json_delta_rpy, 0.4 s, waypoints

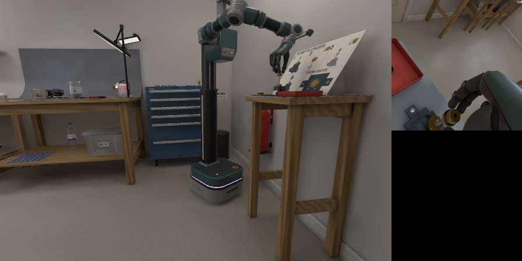R 594 -97 992, 1 0 -100, -13 -99 -1, 25, tips 15 26 124, 24 67 125, 7 67 125, -10 40 66, -21 39 60. Base. Camera 1120 -1040 884, -79 58 -20, 59 80 -2

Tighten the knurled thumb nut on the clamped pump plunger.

{"arm": {"position": {"x": -1.3, "y": 1.0, "z": 0.3}, "rotation": {"roll": -0.1, "pitch": -0.2, "yaw": 51.4}, "thumb": {"thumb_x": 0.0, "thumb_y": 0.2, "thumb_z": 0.0}, "index": {"index_x": -0.4, "index_y": 0.7, "index_z": -0.6}, "middle": {"middle_x": 0.0, "middle_y": 0.1, "middle_z": 0.0}, "ring": {"ring_x": 0.0, "ring_y": 0.1, "ring_z": -0.3}, "little": {"little_x": 0.2, "little_y": -0.1, "little_z": 0.0}}, "base": {"forward": -0.2, "left": 0.0, "turn_left": 0.0}}
